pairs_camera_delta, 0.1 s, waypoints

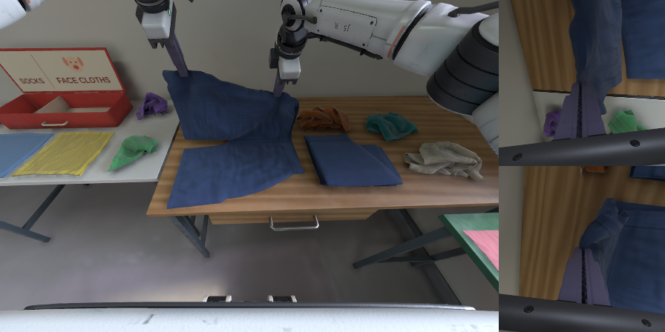R 97 -258 578, -1 21 98, 6 98 -21, 2. L -203 -293 511, -1 31 95, 7 95 -30, 2. Base. Head 0 50. Camera 1281, 0 -64 -77

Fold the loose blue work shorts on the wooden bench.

R: position x=+0 y=+1 z=+0 rotation rx=+0.1 ry=+0.0 rz=+0.0 grip=-1 | L: position x=+0 y=+0 z=-1 grip=-2 | base forward=+0 left=+0 turn_left=+0.0 | head pan=+0.0 tilt=-0.6
